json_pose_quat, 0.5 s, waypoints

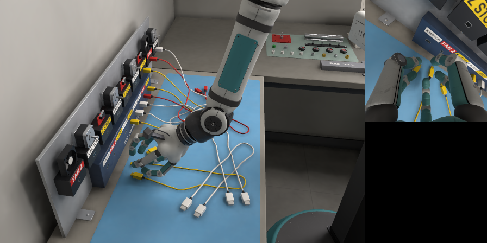R 744 11 63, 74 -23 -63, -48 -84 -25, 41, tips 0 -29 146, 28 -9 146, 16 23 146, -17 24 147, -28 -9 147. Camera 723 708 688, -10 -80 -59, -99 14 -1
{"arm": {"position": [0.744, 0.011, 0.063], "rotation": [0.005, -0.859, 0.280, -0.428], "gripper": 0.041, "thumb": [0.000, -0.029, 0.146], "index": [0.028, -0.009, 0.146], "middle": [0.016, 0.023, 0.146], "ring": [-0.017, 0.024, 0.147], "little": [-0.028, -0.009, 0.147]}}

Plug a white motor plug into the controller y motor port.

{"arm": {"position": [0.721, -0.048, 0.076], "rotation": [0.117, -0.913, 0.050, -0.387], "thumb": [0.000, -0.028, 0.147], "index": [0.027, -0.009, 0.147], "middle": [0.017, 0.023, 0.146], "ring": [-0.018, 0.024, 0.147]}}
